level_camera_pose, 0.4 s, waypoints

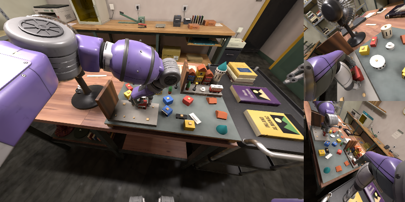R 429 182 189, 0 100 0, -48 0 88, 96, tips 15 -12 123, 21 106 124, 4 106 125, -13 107 122. L -47 381 317, 0 100 0, 99 0 -14, 42, tips 15 -18 124, 24 -75 125, 7 -75 125, -10 -43 56. Base. Head 0 49. Camera 466, 0 75 66, 100 0 0
R607545297500600500452500588096t500500500i500500500m500500500r500500500 L488595329500600500599500486042t500500500i500500500m500500500r500500500 B500500500 E500500

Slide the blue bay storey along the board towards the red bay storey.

L489588330500600500599500483052t500505500i500494500m500494500r500502509
